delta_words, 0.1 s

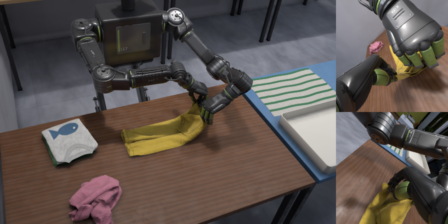R 189 1019 1188, 3 100 2, 96 -3 29, 0, tips 16 42 123, 21 57 125, 5 57 125, -13 52 122, -28 54 110. L 227 1018 1076, -11 99 -4, 93 12 35, 0, tips 15 -37 126, 21 -52 126, 4 -52 126, -12 -47 122, -28 -49 110. Base. Camera 1138, 4 68 74, 100 -6 0

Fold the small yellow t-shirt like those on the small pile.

R left 16 up 20 near 6 ccw 1 tipright 2 open 1t500507498i500495498m499498499r500500500l500500500 L left 16 up 20 near 8 tipright 1t501481494i499511496m500505498r500500500l500500500 B500500500
